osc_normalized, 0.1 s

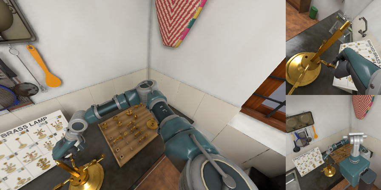R 481 97 171, 3 4 -100, 4 100 4, 0, tips 15 35 124, 16 55 125, 6 45 63, -10 43 56, -22 42 51. Base. Head -40 38. Camera 121 -58 701, 60 -51 -62, -64 -77 0

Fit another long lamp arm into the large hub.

[0.002, 0.004, -0.012, -0.007, -0.002, 0.000, 1.00, 0.000, 0.000, 0.000, 0.000, 0.000, 0.000, 0.000, 0.000, 0.000, 0.000, 0.000, 0.000, 0.000, 0.000, 0.000, 0.000, 0.000, 0.000, 0.000, 0.000]
